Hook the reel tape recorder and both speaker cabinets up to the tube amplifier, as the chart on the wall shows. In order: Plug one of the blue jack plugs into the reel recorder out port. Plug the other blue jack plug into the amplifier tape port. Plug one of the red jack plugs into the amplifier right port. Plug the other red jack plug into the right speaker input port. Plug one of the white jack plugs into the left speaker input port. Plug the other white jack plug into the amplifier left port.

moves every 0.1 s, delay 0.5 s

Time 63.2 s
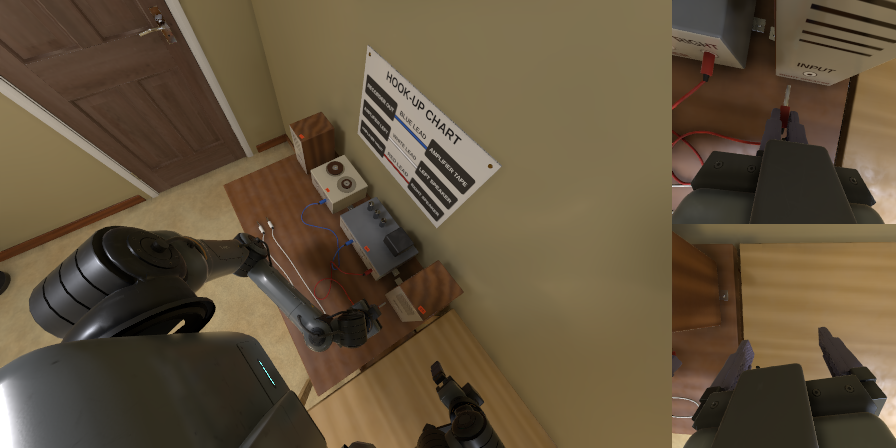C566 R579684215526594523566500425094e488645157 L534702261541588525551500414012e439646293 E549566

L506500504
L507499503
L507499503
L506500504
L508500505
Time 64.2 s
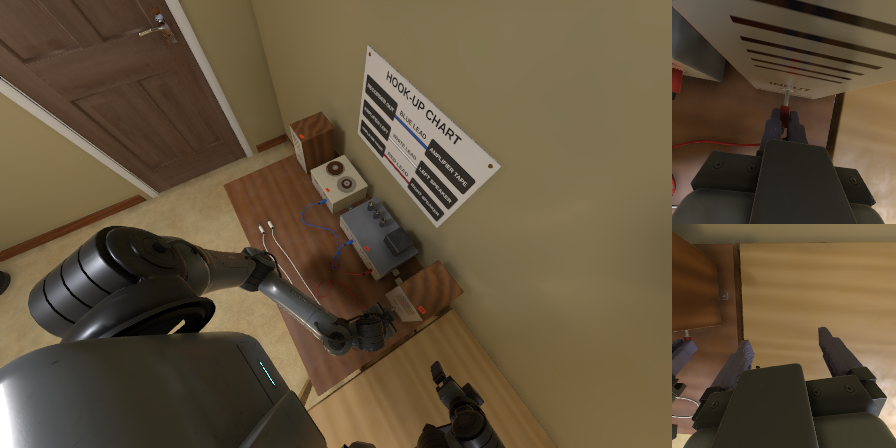C566 R579684215526594523566500425094e488645157 L545705260541588525551500414012e445649285 E549566

hold
hold
L508498504
L510498505
L511498507501500497500
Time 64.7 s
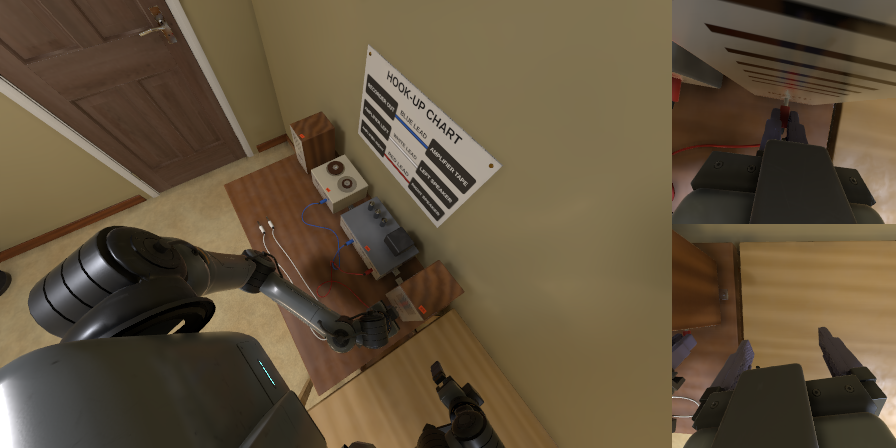C566 R579684215525594523566500425094e489645157 L547705261541588525551500414012e446649283 E549566

L513498508
L514498508
L511497506
L510497506e504498503
L512497506
L512497507501500497500
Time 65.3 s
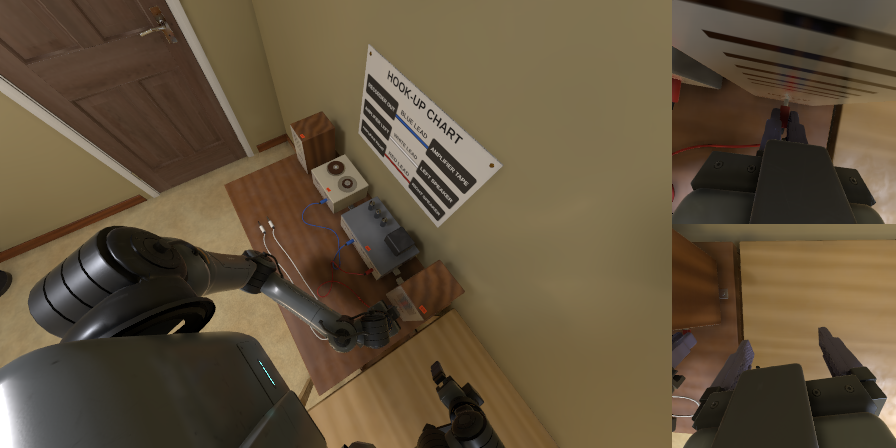C566 R579684215525594523566500425094e489645157 L547705262541588525551500414012e446649283 E549566

hold
L508497504501500498500
L504498502500500499500
L501500500
L499500499499500500500
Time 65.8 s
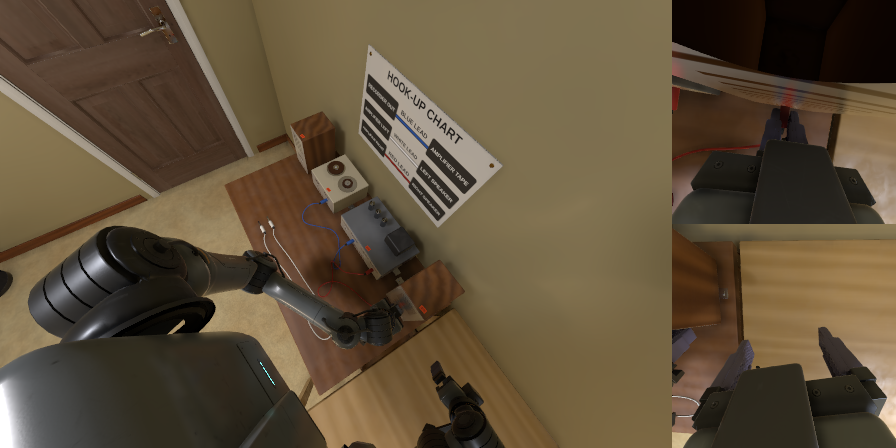C566 R579684215525594523566500425094e489645157 L549705263541588525551501414012e447649283 E549566

L498500498
L498501498
hold
hold
L500500500500500500500
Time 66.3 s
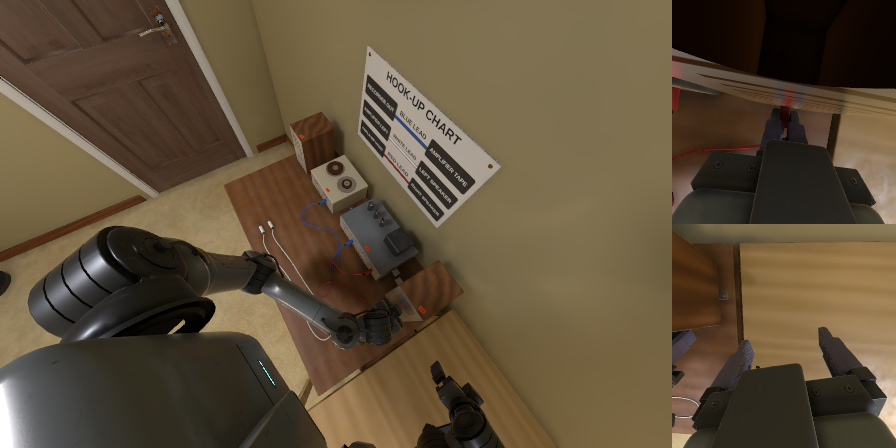C566 R579684215526594523566500425094e488645157 L549705262541588525551500414012e446649283 E549566

L501500500500500500517
hold
L501500501
hold
hold
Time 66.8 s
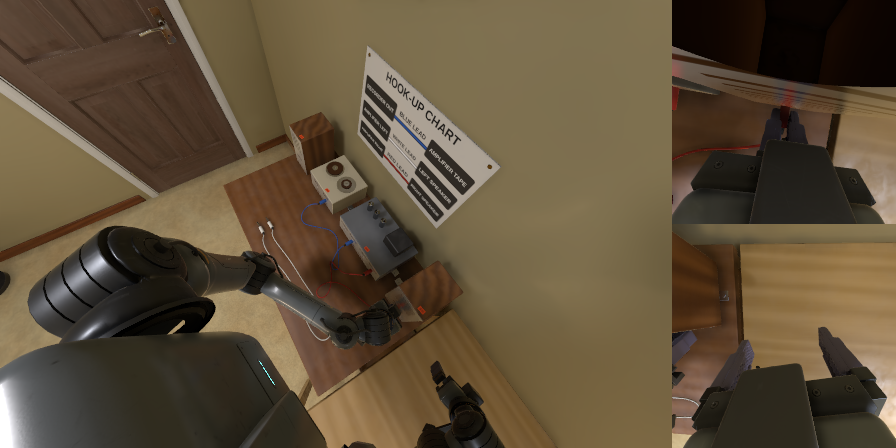C566 R579684215526594523566500425094e488645157 L549705262541588524551500414012e445649282 E549566

hold
L499498499
L497490499
L492481500500499500500
L478478504501493500500
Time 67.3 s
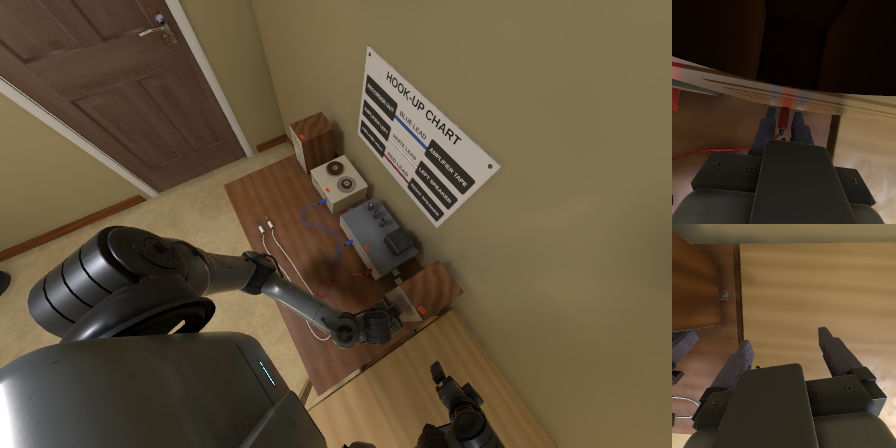C566 R579684215526594523566500425094e488645157 L549705263541588524551500414030e446649282 E549566

L464480510501488500500
L456488519500484500500
L453496525500482501500
L453502530500482501500
L454503532500482501500
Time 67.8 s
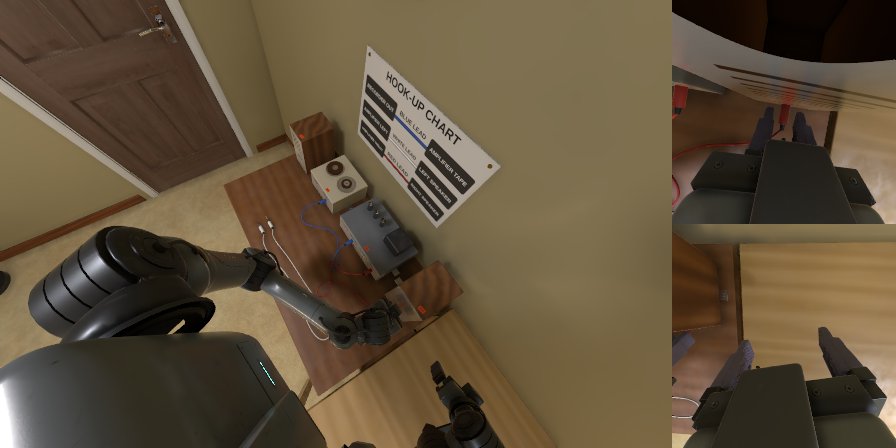C566 R579684215526594523566500425094e488645157 L547701262541588524551500414029e446648286 E549566

L454504532500481501500e494474533
L455503532500481500500e486476529
L454503532500482500500e481479524
L454503531500482501500e473482519
L454503530500482501500e468484515
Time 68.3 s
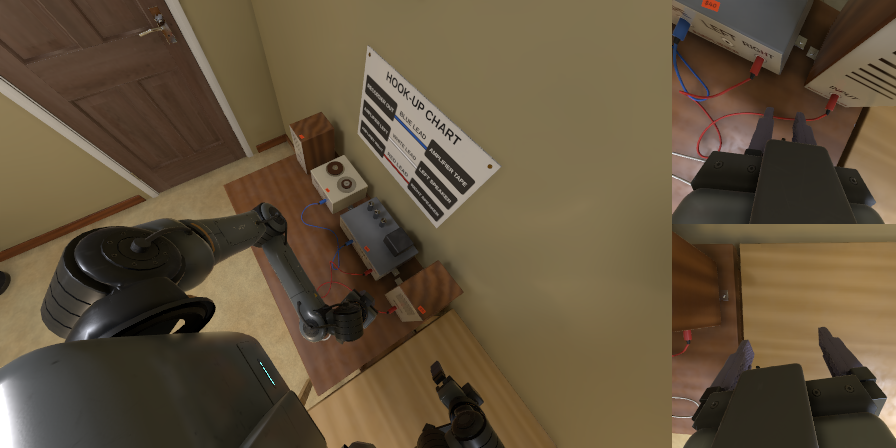C566 R579684215526594523566500425094e488645157 L524695273533588535574500432029e452634313 E549566

L454503530500482500500e463486512
L455504531500482500500e456488507
L455504530500483500500e452491501
L457503528500483500500e448494493
L459503527500484500500e447499484
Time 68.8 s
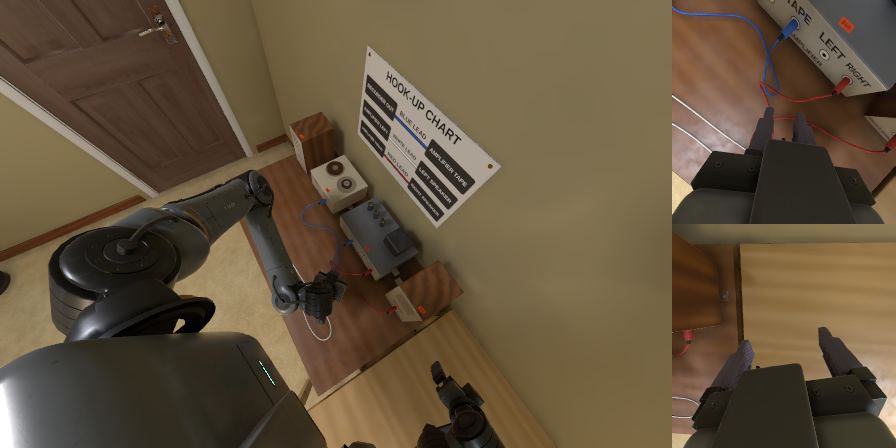C566 R579684215526594523566500425094e488645157 L499697290519588544592500462029e443621328 E549566

L467502522500487501500e458503481
L478502516501491500500e471505483
L485502513501494500500e477507482
L484502511500494500500e477509476
L484502510500494500500e473513469
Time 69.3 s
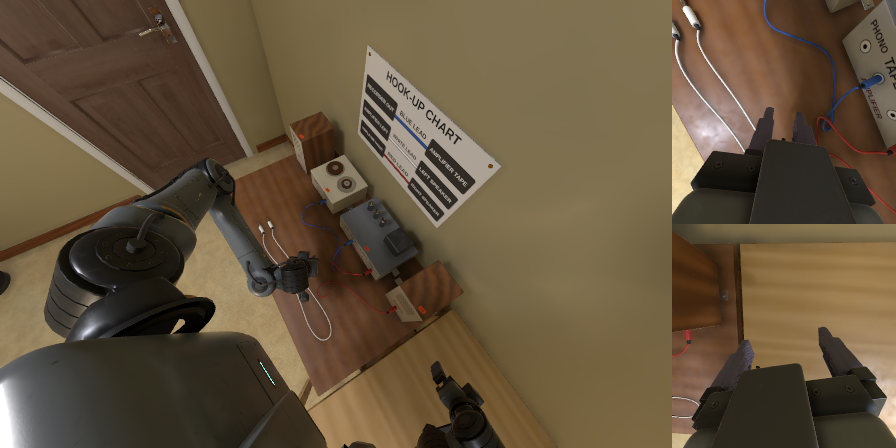C566 R579684215526594523567500425094e488645157 L474698307503588547600499495029e418615329 E549566

L485502511501494500500e469513462
L483502512501493500500e467509456
L482502512501493500500e468506455
L482501512501494500500e473504457
L483500513500494500500e479504458
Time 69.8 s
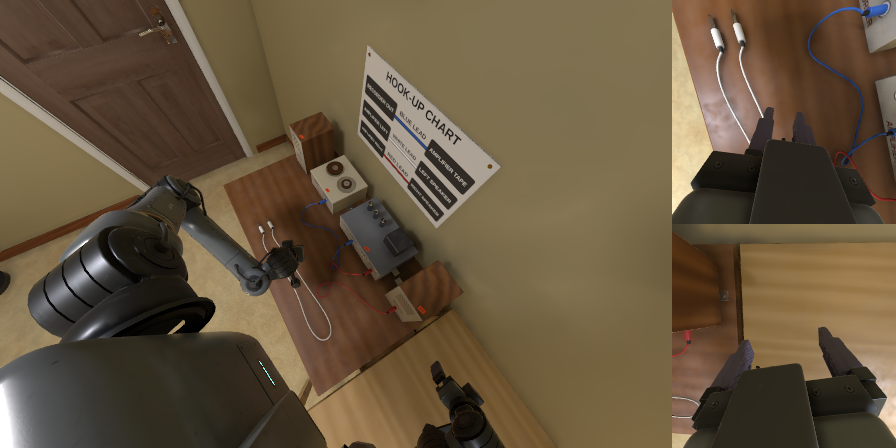C566 R579684215526594523566500425094e488645157 L460699315494588547599500513029e400619318 E549566

L483501513500493500500e484505457
L477502517501490499500e487506448
L468502521501487499500e493507438
L463502522501487500500e503511438
L466501522501487500500e512513449
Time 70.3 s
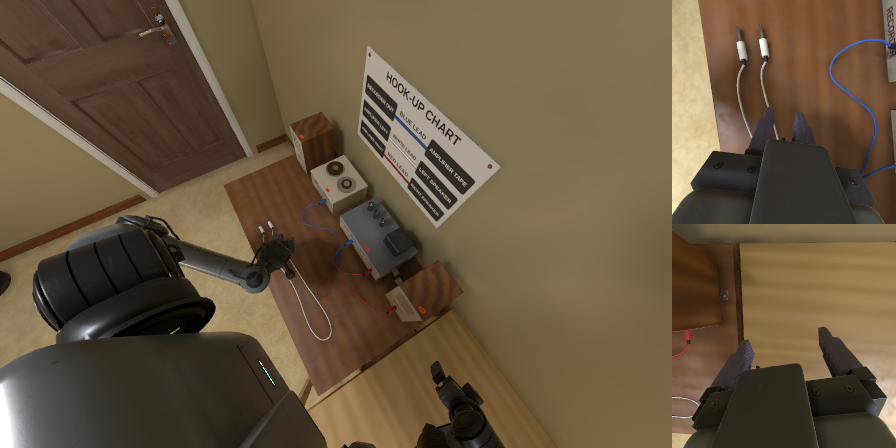C566 R579684215525594523567500425094e488645157 L451700321488588546597500525029e383624294 E549566

L472502519500489500500
L479501515500492500500
L486501509501494500500
L494500504
hold
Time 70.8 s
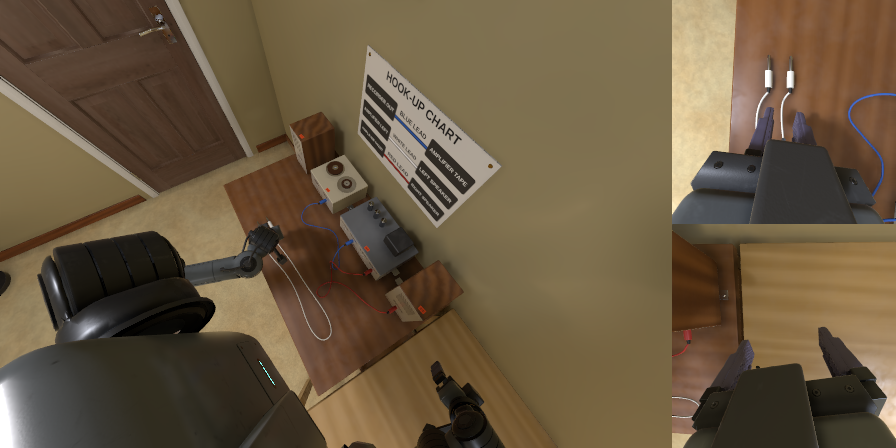C566 R579684215526594523566500425094e488645157 L436701331479588543590500544029e379628263 E549566

hold
L499509502
L498518504
L497523504
L496525505
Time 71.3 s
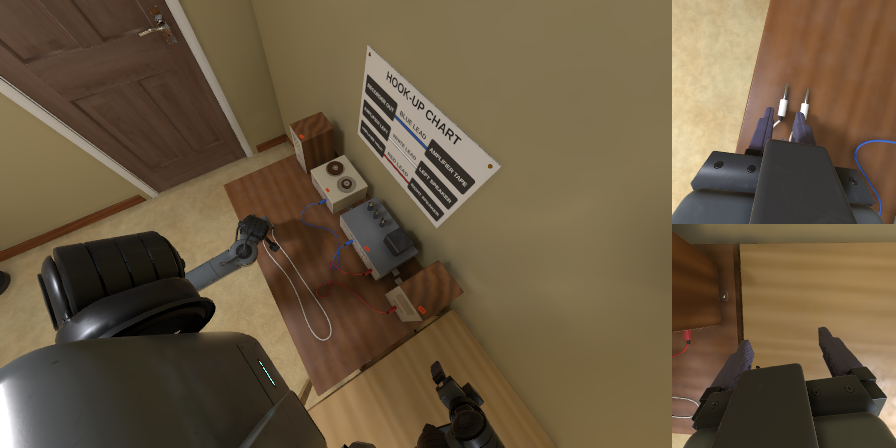C566 R579684215526594523566500425094e488645157 L426701338473588540583500556029e385633251 E549566

L497520504
L499512503
L499505502
hold
hold
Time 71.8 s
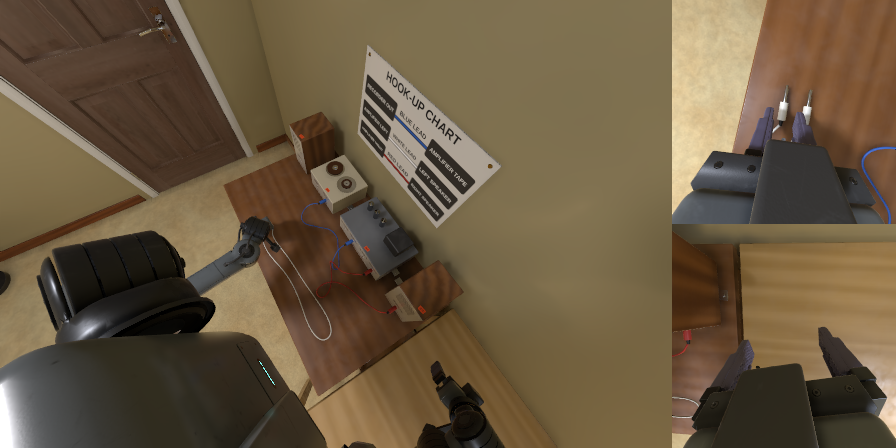C566 R579684215526594523566500425094e488645157 L425708339473588540583500556029e390636248 E549566

L500500499499500500470
hold
hold
hold
hold
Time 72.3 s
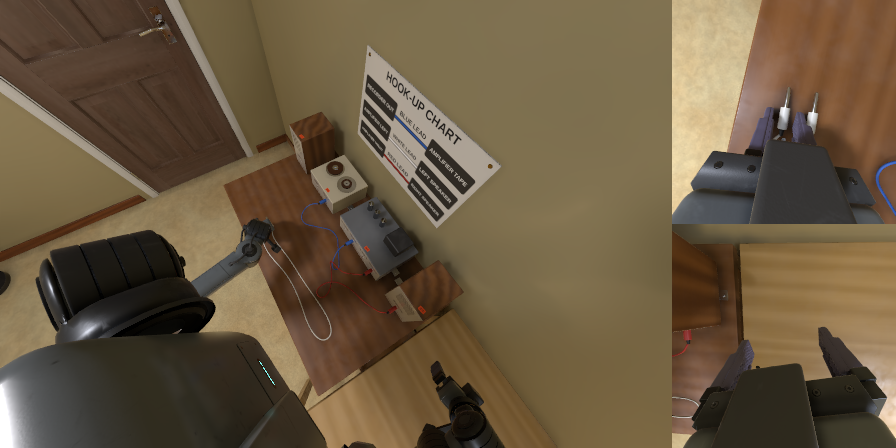C566 R579684215526594523566500425094e488645157 L424714340473588540583500556029e394638247 E549566

hold
hold
hold
L501490501
L501479503500501500500
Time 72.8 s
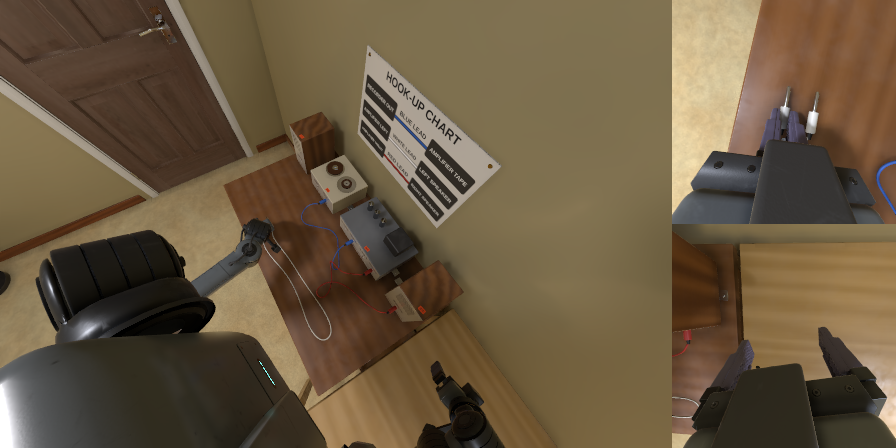C566 R579684215526594523566500425094e488645157 L424714340473588539583500556012e394638247 E549566

L503473510500507500500
L506473518500512500500
L508478523500516500500
L509484525500517500500
L509492525501518500500e525513498
L509498525501518500500e525513504
L509499525500518500500e527513509
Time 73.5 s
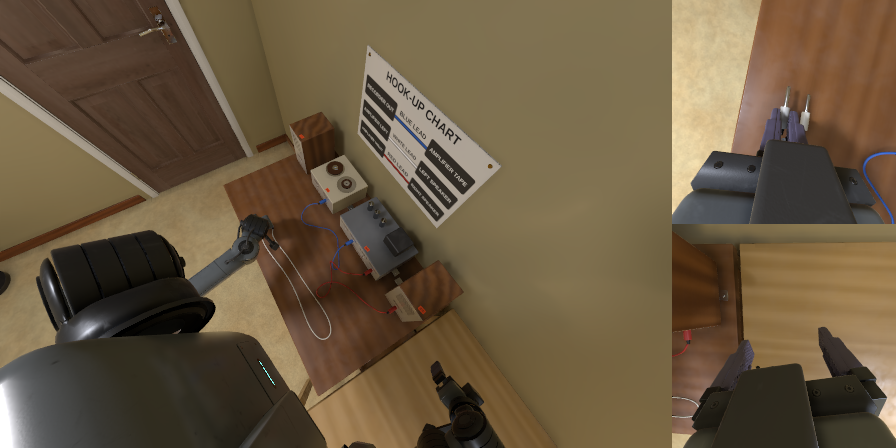C566 R579684215526594523566500425094e488645157 L424707342475588541585500552012e392637247 E549566

L510500524500518500500e526512514
L510500524500517500500e521510519
L510500524500517499500e517509523
L509500524500518499500e514507527
L509500524500518500500
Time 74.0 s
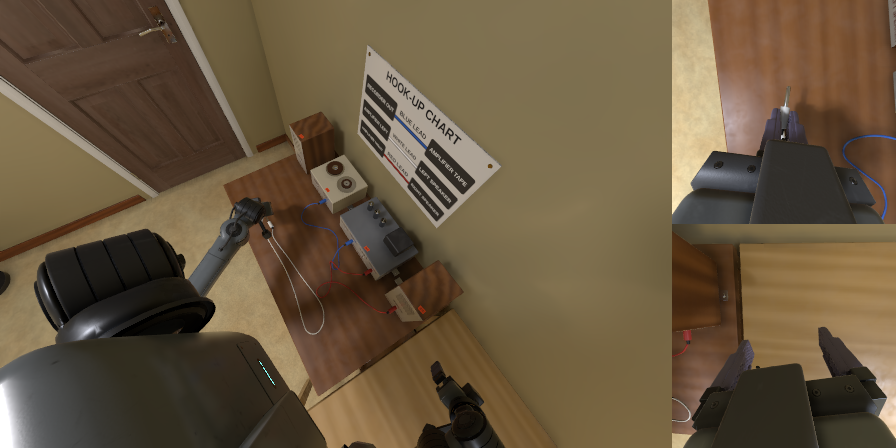C566 R579684215526594523566500425094e488645157 L429699356489588547597500522012e404643245 E549566

L509500524500518500500
L509500524500518500500
L510499524500517500500
L510499524500517500500
L509500524500518500500
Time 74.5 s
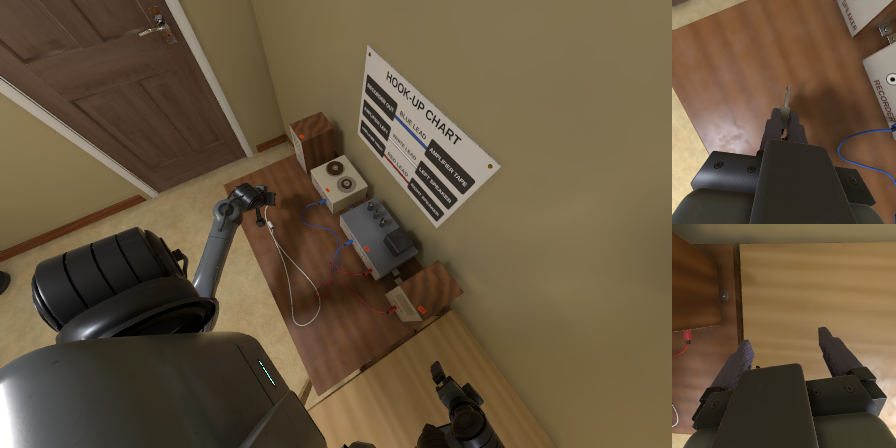C566 R579684215526594523566500425094e488645157 L434700369506588548599500488012e415649256 E549566

L508500523499518500500
L509500523499517500500
L509499523500517500500
L509500522500518500500
L508500522500518500500
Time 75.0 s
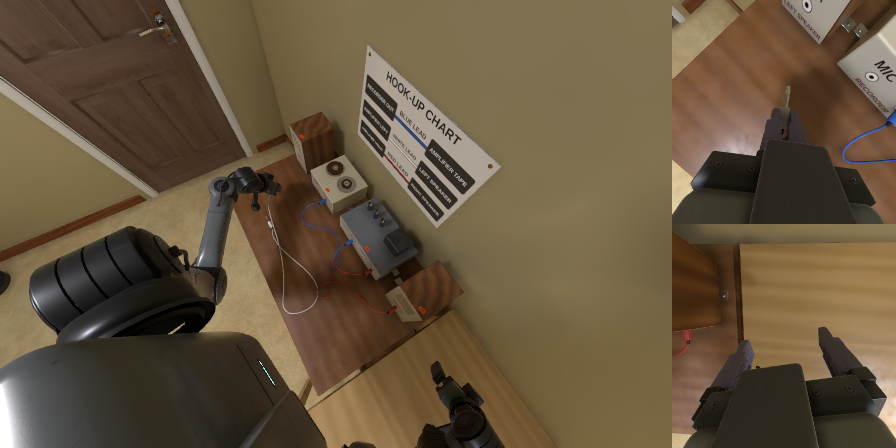C566 R579684215526594523566500425094e488645157 L440700383521588543590500456012e416648275 E549566

L507499520500515500500
L506499516500512500500
L505500512500509500500
L503500508500507500500
L501499504
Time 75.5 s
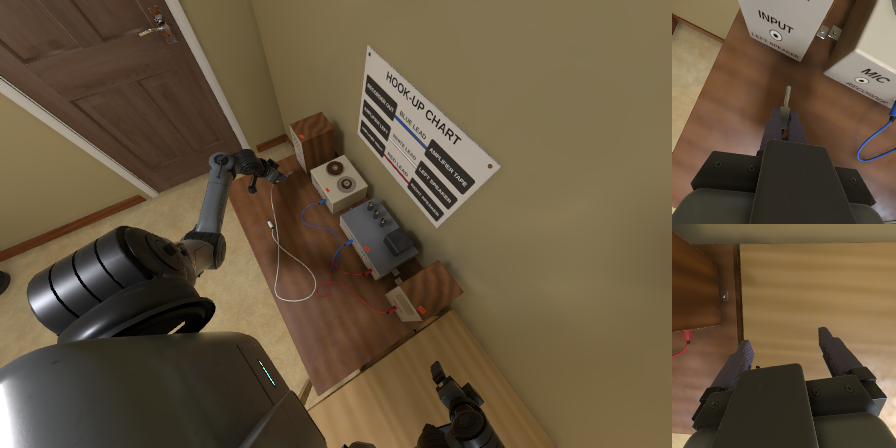C566 R579684215526594523566500425094e488645157 L445700396534588533569500428012e414641297 E549566

hold
hold
hold
hold
L498506512
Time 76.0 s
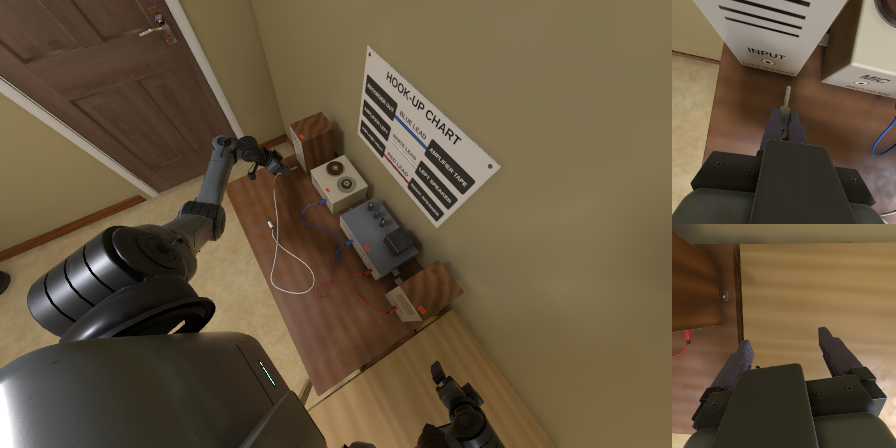C566 R579684215526594523566500425094e488645157 L448700404541588524551500414012e415632312 E549566

L497512523
L501510526
L504508522
L506506512
L506502506
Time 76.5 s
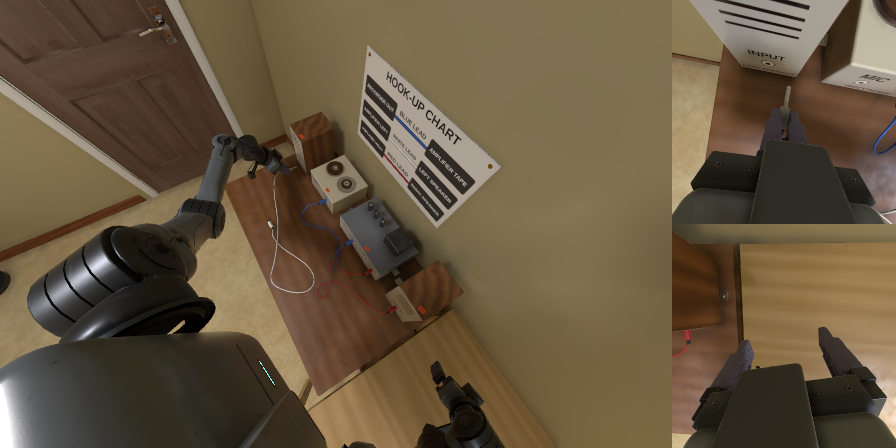C566 R579684215526594523566500425094e488645157 L448700405541588524551500414012e415631313 E549566

L506500503
L507499504
L507500504
L508500504
L509499504
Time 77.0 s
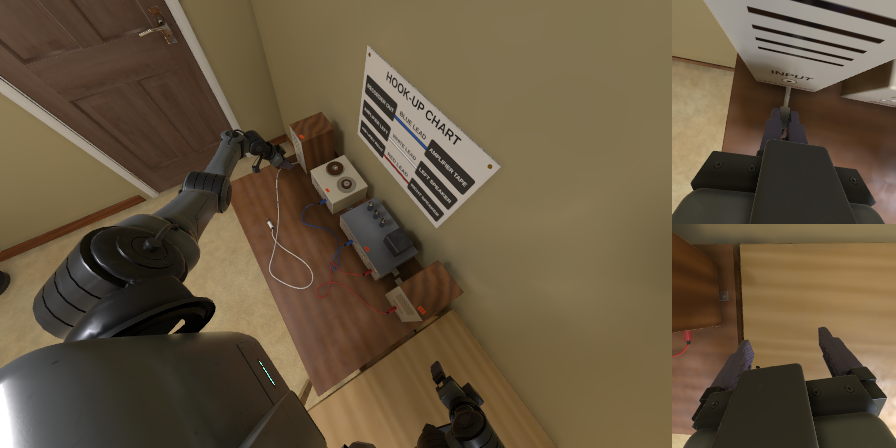C566 R579684215526594523566500425094e488645157 L449705415541588524551500414012e421620326 E549566

L508499504501500499500
L508499504
L509498505501500498500
hold
hold
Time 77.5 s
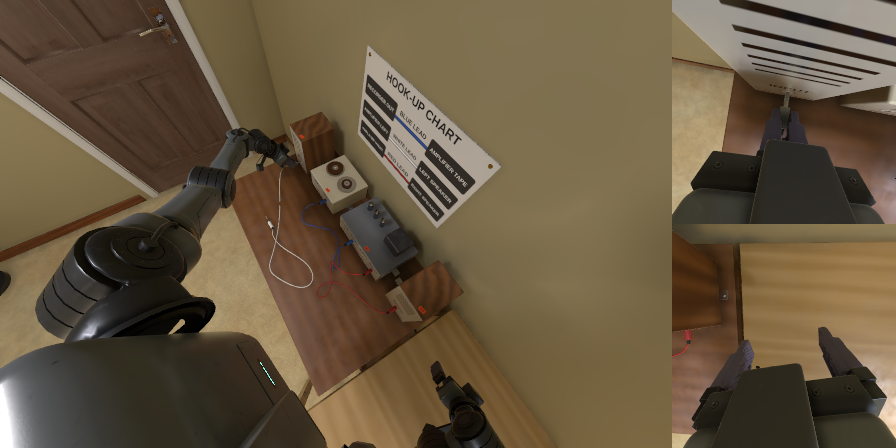C566 R579684215526594523566500425094e488645157 L452705417541588524551500414012e424618329 E549566

hold
L507498504
L509498505
L510497506
L511497506502500498500
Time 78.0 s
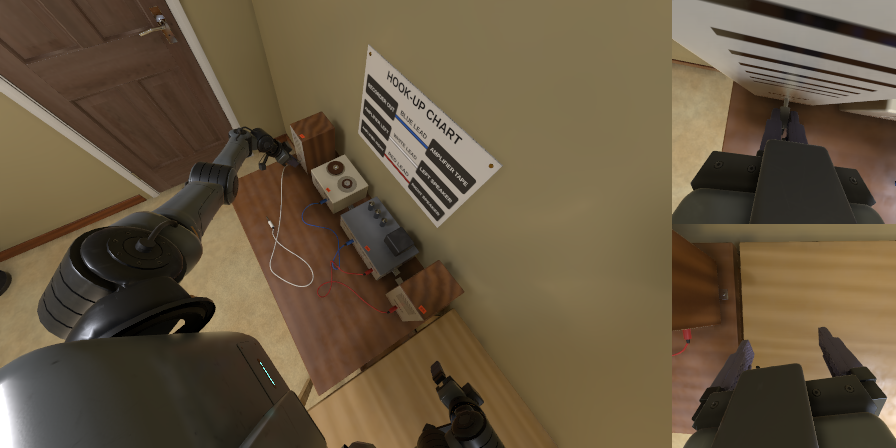C566 R579684215525594523566500425094e488645157 L454705418541588525551500414012e426617330 E549566

L513497507
L513497507
L512496506
L510496505501501497500
L510496505e504498502
hold
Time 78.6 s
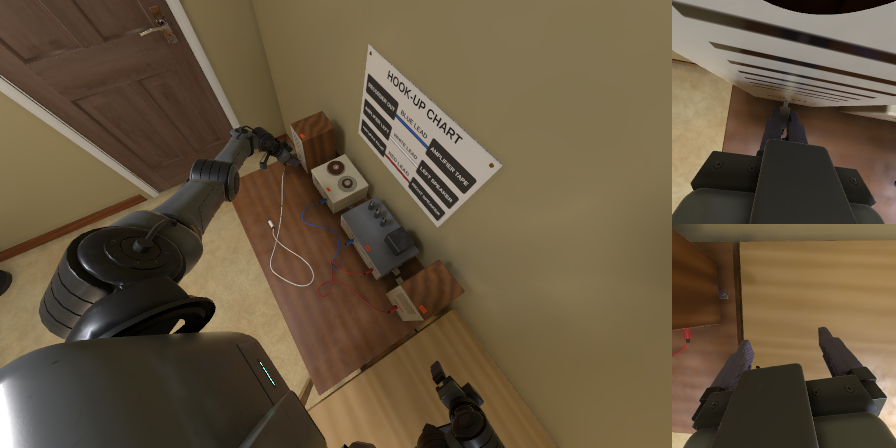C566 R579684215525594523566500425094e489645157 L455705419541588524551500414012e427615332 E549566

L506497503502500498500
L503498500501500499500e497510492
L499499499500500500500e497510493
L497500497e497505496
L497500497500500500500
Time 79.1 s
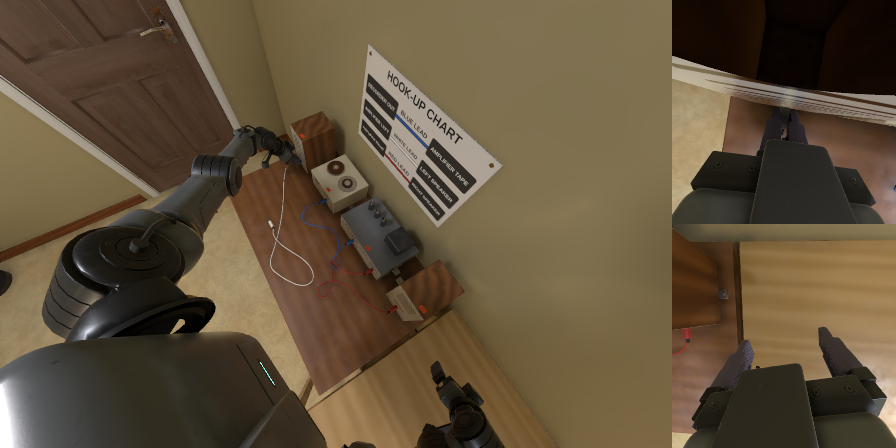C566 R579684215525594523566500425094e489645157 L457705420541588524551499414012e429613333 E549566

hold
hold
L497500497499501501500
hold
L497500497
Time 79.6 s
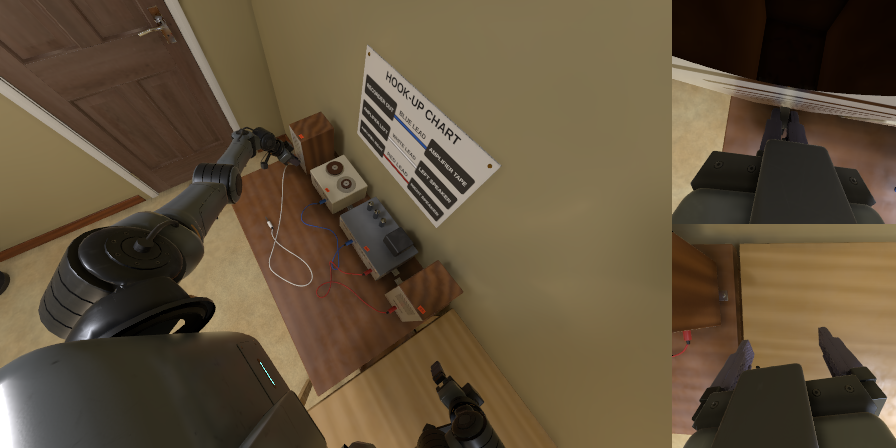C566 R579684215526594523566500425094e488645157 L456705420541588525551500414012e428617330 E549566

L499500499
L501500500499500500518
L501500500
hold
hold
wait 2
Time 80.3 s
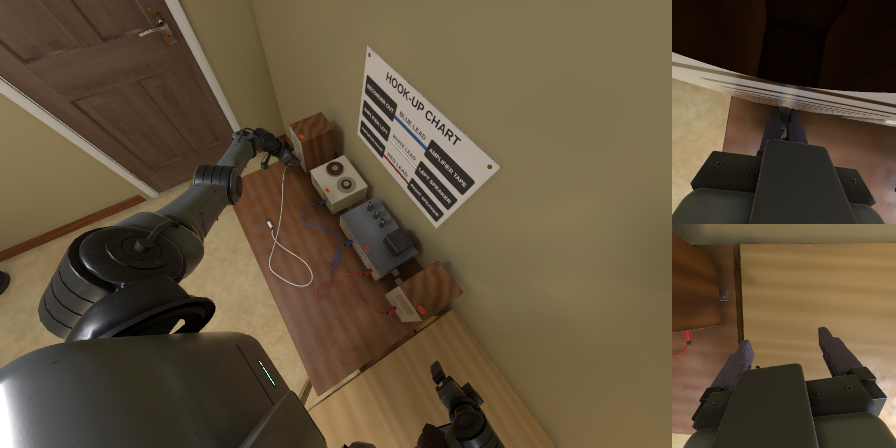C566 R579684215526594523566500425094e488645157 L457705420541588525551501414012e428617330 E549566

L500498500
L497490499
L494482496
L489480489500495500500e480523477
L487482481500490499500e475530467
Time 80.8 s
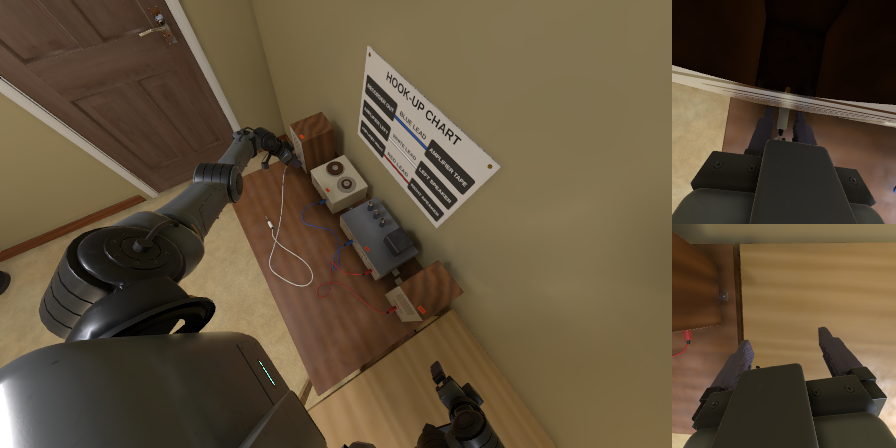C566 R579684215526594523566500425094e488645157 L457705420541588525551500414030e428617331 E549566

L487489474500486499500
L488495473500484500500
L490499472500483500500
L492502473500482499500
L493504473500482499500
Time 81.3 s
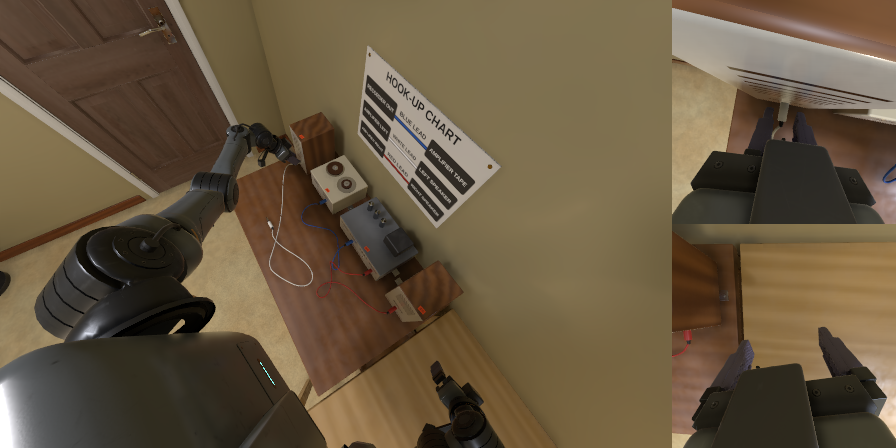C566 R579684215526594523566500425094e488645157 L454698418540588526554501416030e423623325 E549566

L493504473500482500500
L493503472500482500500
L493503472500482500500
L494504473500482500500
L494504473500482500500
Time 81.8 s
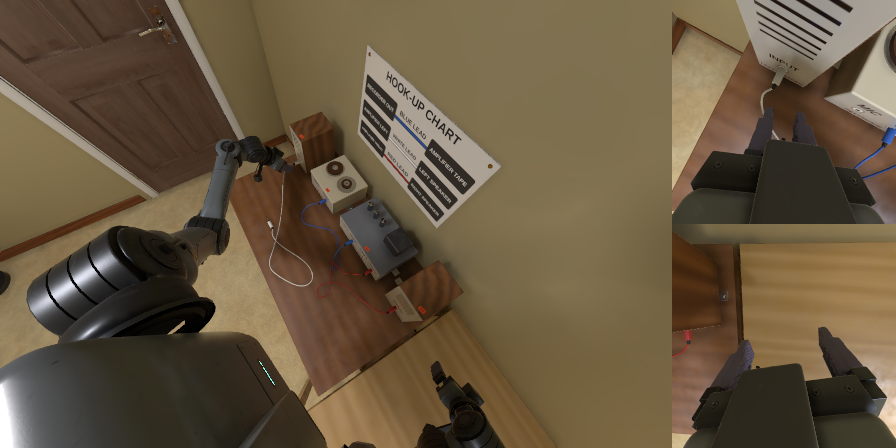C566 R579684215526594523566500425094e488645157 L448695403530588537577501436030e416639302 E549566

L493504472500482500500
L493504471500483500500
L493503471500483500500
L493503472500482500500
L493503472500482500500
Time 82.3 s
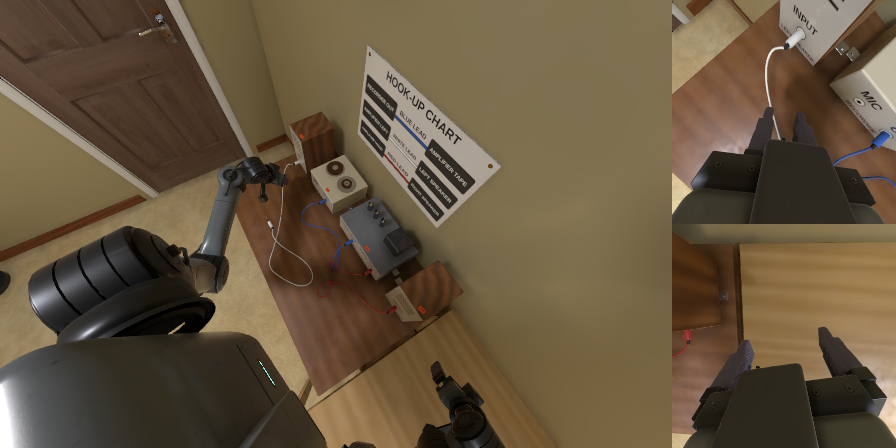C566 R579684215526594523566500425094e488645157 L444697388516588545594500466030e416647279 E549566

L493503472500483500500
L493503472500483500500
L493504472500482500500
L493503471500482500500
L493503471500482501500
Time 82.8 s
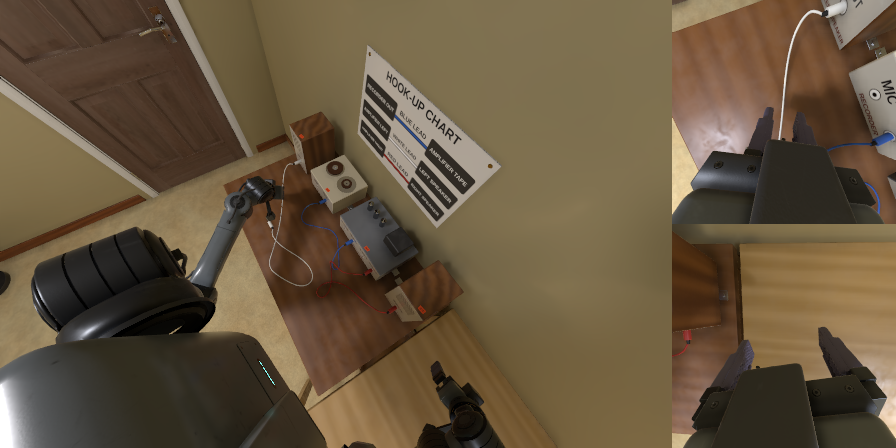C566 R579684215526594523566500425094e488645157 L440698372500588548600500500030e410647261 E549566

L493503474500484501500
L494502478500487500500
L496502483500490500500
L498502487500492500500
L498501493500495500500
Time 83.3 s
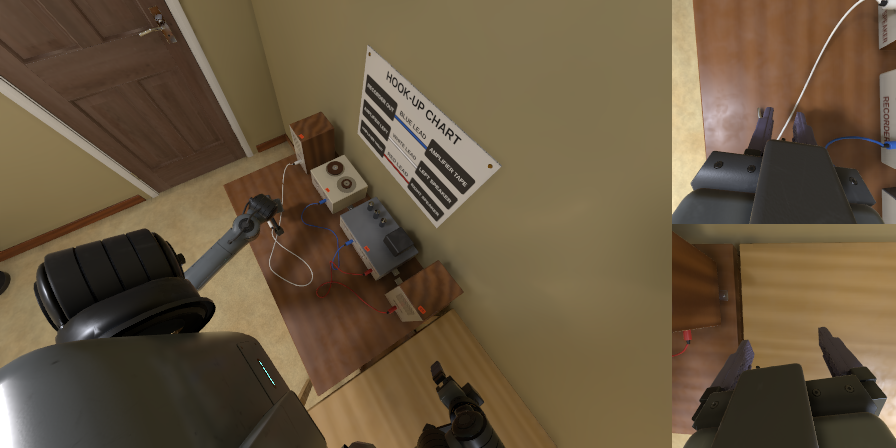C566 R579684215526594523566500425094e488645157 L437700355484588545594500534030e395641256 E549566

hold
hold
hold
L499508502
L498518504
